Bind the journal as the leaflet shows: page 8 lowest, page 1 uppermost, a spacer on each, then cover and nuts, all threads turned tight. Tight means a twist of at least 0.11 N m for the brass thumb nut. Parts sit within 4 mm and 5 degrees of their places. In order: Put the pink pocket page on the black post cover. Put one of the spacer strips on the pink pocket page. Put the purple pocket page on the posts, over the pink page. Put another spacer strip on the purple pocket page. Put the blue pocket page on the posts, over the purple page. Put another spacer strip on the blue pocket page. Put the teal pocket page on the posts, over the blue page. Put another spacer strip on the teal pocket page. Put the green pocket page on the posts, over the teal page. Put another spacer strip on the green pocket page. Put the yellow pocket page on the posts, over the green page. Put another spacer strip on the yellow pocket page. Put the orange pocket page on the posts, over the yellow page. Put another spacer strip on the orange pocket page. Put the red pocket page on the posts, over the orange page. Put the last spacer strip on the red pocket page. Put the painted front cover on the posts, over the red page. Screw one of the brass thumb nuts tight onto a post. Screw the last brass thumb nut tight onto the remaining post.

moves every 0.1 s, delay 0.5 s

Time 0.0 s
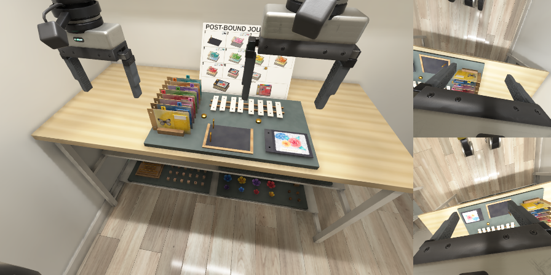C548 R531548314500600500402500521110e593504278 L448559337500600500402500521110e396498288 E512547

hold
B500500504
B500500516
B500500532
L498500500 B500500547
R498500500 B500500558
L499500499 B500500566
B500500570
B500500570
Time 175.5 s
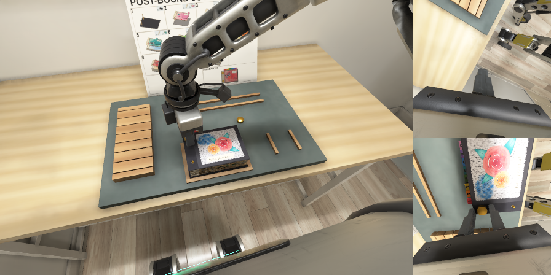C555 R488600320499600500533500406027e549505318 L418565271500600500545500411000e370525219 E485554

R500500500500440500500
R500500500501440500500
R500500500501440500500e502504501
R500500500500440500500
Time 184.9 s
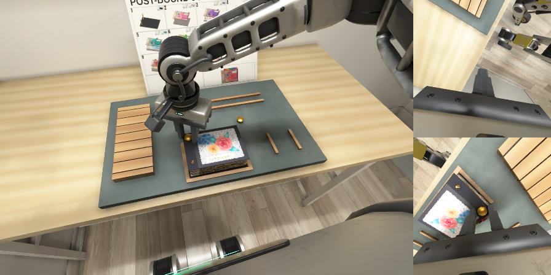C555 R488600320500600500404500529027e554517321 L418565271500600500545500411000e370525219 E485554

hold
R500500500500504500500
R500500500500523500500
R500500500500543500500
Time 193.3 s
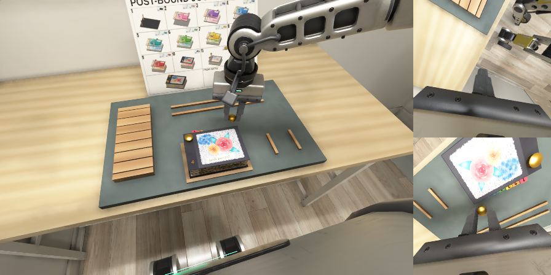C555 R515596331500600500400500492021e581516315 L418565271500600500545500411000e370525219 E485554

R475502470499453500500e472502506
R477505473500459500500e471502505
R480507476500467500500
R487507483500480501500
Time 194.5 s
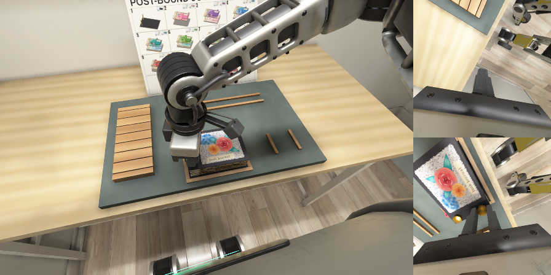C555 R491597303500600500493500400021e556516321 L418565271500600500545500411000e370525219 E485554

R501506500
R500506501
R500504501
R500503500500504500500
R500501500500524500500
R500501500500545500500
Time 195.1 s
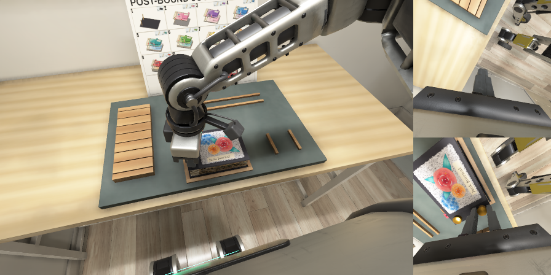C555 R491598303500600500492500400021e556517321 L418565271500600500545500411000e370525219 E485554

R500501500500556500500
R500501500500559500500e499500500
R500501500500559500500
R499501500499559500500
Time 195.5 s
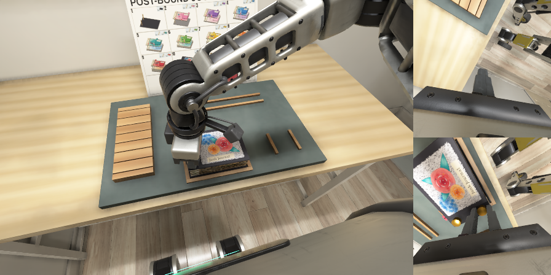C555 R491600303500600500486500401021e556518321 L418565271500600500545500411000e370525219 E485554

R499501500499558500500e500500500
R499501500500558500500
R499501500500558500500
R499502500500559500500
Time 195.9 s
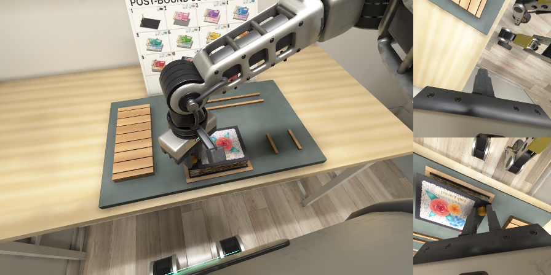C555 R491600303500600500418500442021e556519321 L418565271500600500545500411000e370525219 E485554

R499502500500559500500
R499502500500558500500e498501500
R499502500500558500500
R499502500500558500500
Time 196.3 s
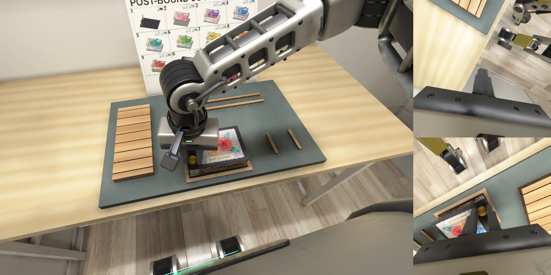C555 R491600303500600500403500525021e556519321 L418565271500600500545500411000e370525219 E485554

R499502500500558501500
R499502500500558501500e500501500
R499502501500559500500
R499502501500559500500
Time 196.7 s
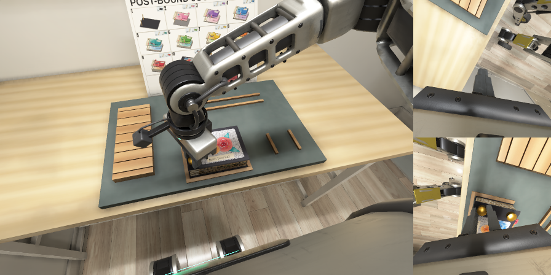C555 R491600303500600500456500590021e556519321 L418565271500600500545500411000e370525219 E485554

R499502501500558500500
R499502501500558500500e498502500
R499502501500559500500
R499502501500559500500
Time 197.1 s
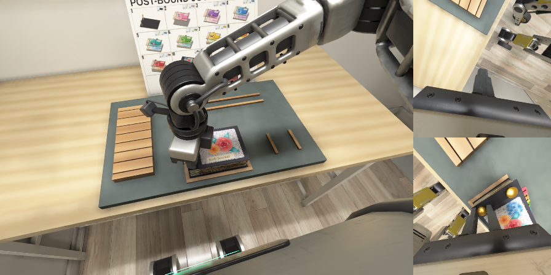C555 R491600303500600500540500592021e556520322 L418565271500600500545500411000e370525219 E485554

R499502501500558500500
R500502501500558500500e501502500
R500502501500558500500
R500502501500554500500
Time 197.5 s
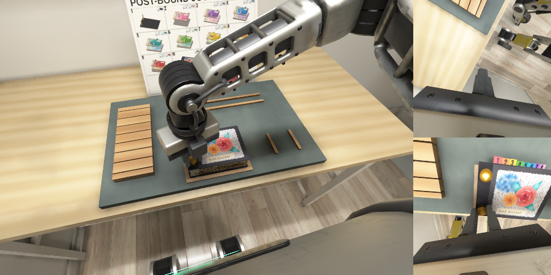C555 R491600303500600500596500529021e556521322 L418565271500600500545500411000e370525219 E485554

R500502501500535500500
hold
hold
R500502501500500500500
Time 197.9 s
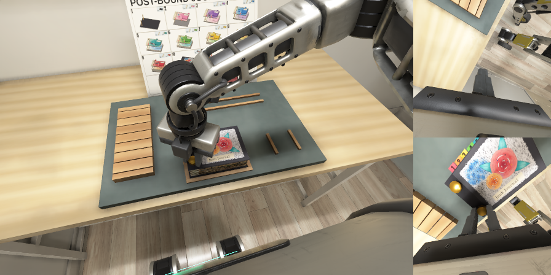C555 R491600303500600500584500446021e557522322 L418565271500600500545500411000e370525219 E485554

hold
R500502501500500500510
R500502500500500500506
hold
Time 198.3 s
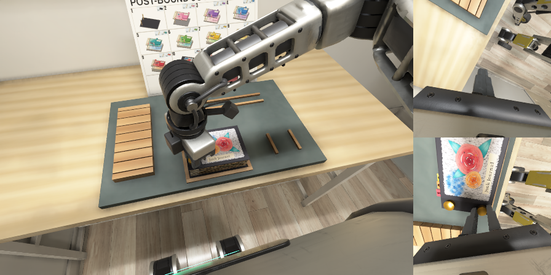C555 R491600303500600500555500417021e557522322 L418565271500600500545500411000e370525219 E485554

hold
R500499500500495500500
R500498500500474500500
R500497500500453500500e499495500
R500498500500442500500
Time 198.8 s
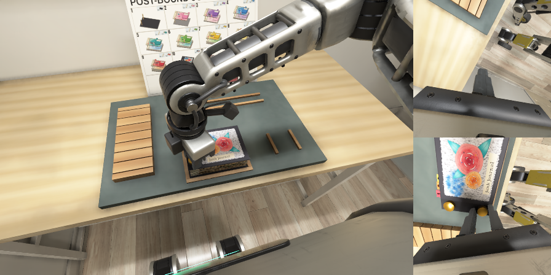C555 R491600303500600500555500416027e557523322 L418565271500600500545500411000e370525219 E485554

R500499501500440500500
R500500500500440500500
R500500500500440500500e497495499
R500500500500439500500
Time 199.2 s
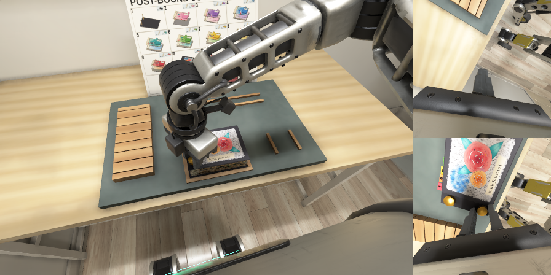C555 R491600303500600499581500441027e557522322 L418565271500600500545500411000e370525219 E485554

R500500500500439500500
R499499500500440501500
R500500500500440501500e501497500
R500500500500440500500
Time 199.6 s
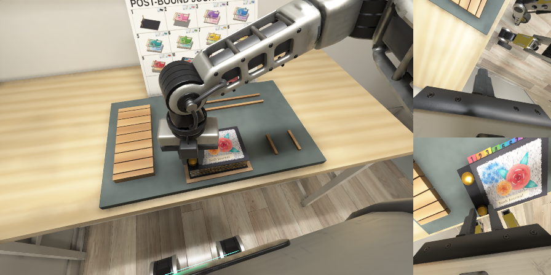C555 R491600303501600500597500526027e556521322 L418565271500600500545500411000e370525219 E485554

R500500500500440500500
R500501500500440500500
R500500500500439500500
R500500500500439500500e500497500
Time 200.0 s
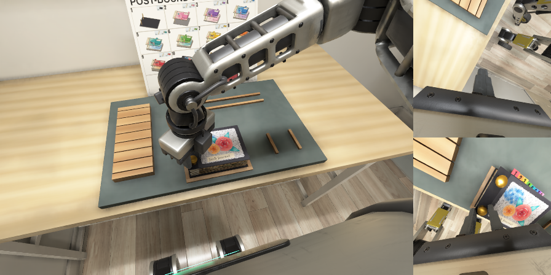C555 R491599303500600500540500592027e557520321 L418565271500600500545500411000e370525219 E485554

R500500500500440500500
R500500500500440500500
R500500500500440500500
R500500500500440500500e498496499
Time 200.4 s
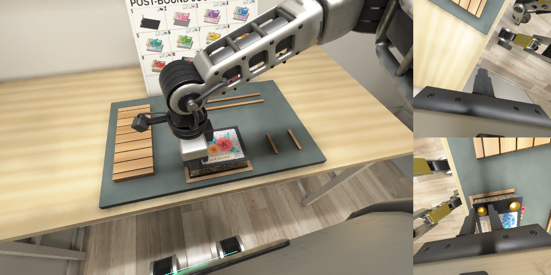C555 R491600303500600500453500588027e556520321 L418566271500600500545500411000e370525219 E485554

R500500500500440500500
R500500500500439500500
R500500500500439500500
R500500500500440500500
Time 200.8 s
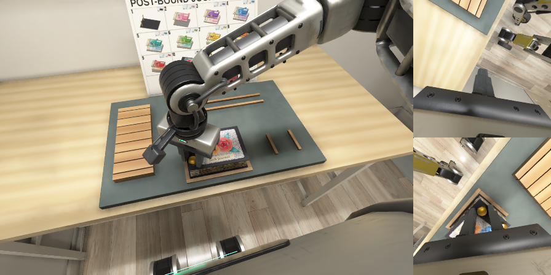C555 R491600303500600500402500519027e556520321 L418566271500600500545500411000e370525219 E485554

R500500500500440500500e499497500
R500500500500440500500
R500500500500444500500
R500500500500464500500
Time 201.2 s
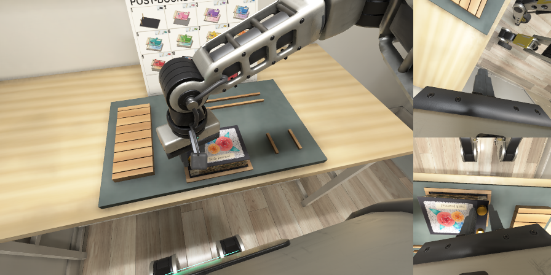C555 R491599303500600500424500435027e556518321 L418565271500600500545500411000e370524219 E485554

hold
R500500500500498500500
hold
hold
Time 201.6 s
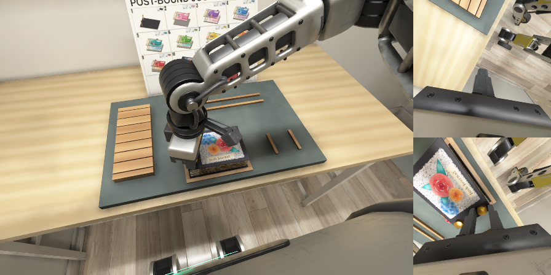C555 R491600303500600500500500400027e556518321 L418565271500600500545500411000e370525219 E485554

R500500500500500500473
hold
hold
hold
R500500500500504500500
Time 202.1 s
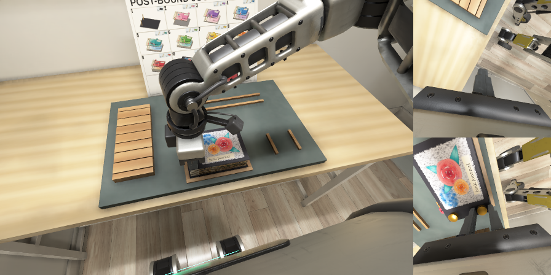C555 R491599303500600499512499401027e556519321 L418565271500600500545500411000e370525219 E485554

R500500500500525500500
R500500500500548500500e500499500
R500500500500558500500
R500500500500560499500
R500500500500560500500
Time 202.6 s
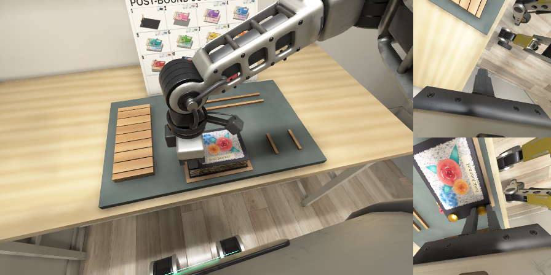C555 R491599303500600499512499401021e556519321 L418565271500600500545500411000e370525219 E485554

R500500500500560500500e498499499
R500500500500560500500
R499500500500561500500
R499500500500561500500
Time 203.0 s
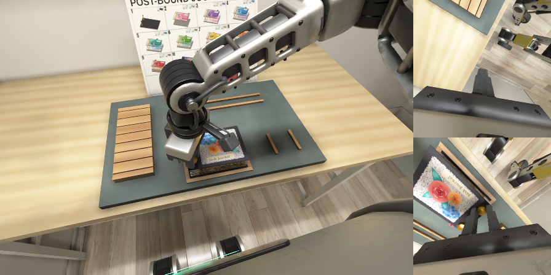C555 R491600303500600500446500416021e556519321 L418565271500600500545500411000e370525219 E485554

R499500500500560500500e498499500
R499500500500560500500
R499500500500560500500
R499501500500561500500
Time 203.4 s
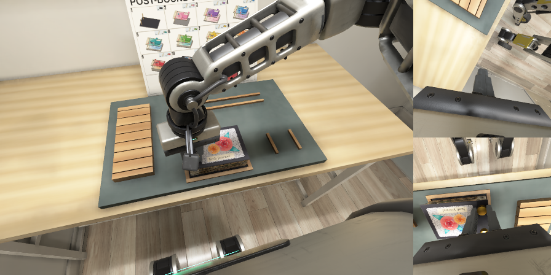C555 R491599303500600500401500489021e556518321 L418565271500600500545500411000e370524219 E485554

R499501500500561500500
R499501500500560500500e499500500
R499501500500560500500
R499501500500561500500
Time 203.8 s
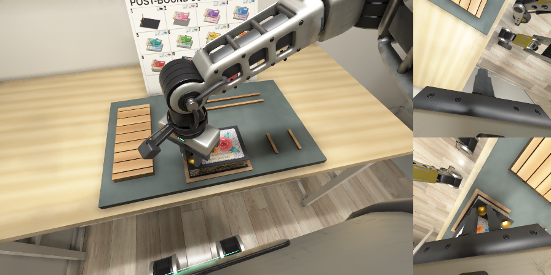C555 R491600303500600500429500571021e556519321 L418565271500600500545500411000e370525219 E485554

R499501500500561501500
R499501500500560501500e500500500
R499501500500560500500
R499501500500561500500
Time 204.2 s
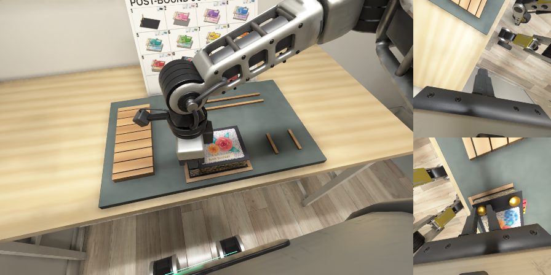C555 R491599303500600500511500599021e556519321 L418565271500600500545500411000e370525219 E485554

R499501500500561500500
R499501500500560500500e499501500
R499501501500560500500
R499501500500560500500
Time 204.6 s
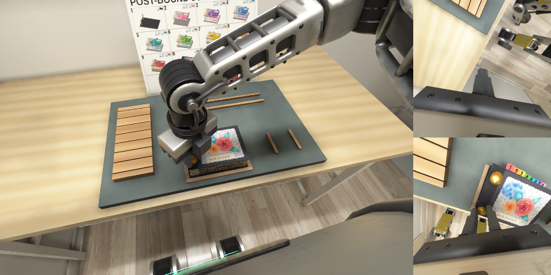C555 R491600303500600500584500554021e556520322 L418565271500600500545500411000e370525219 E485554

R500501500500557500500
R500501500500536500500
R500501500500513500500
hold
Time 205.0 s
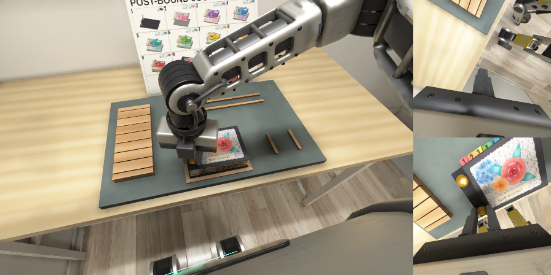C555 R491600303500600500595500468021e556521322 L418565271500600500545500411000e370525219 E485554

hold
R500501500500500500510
R500501500500500500506
hold
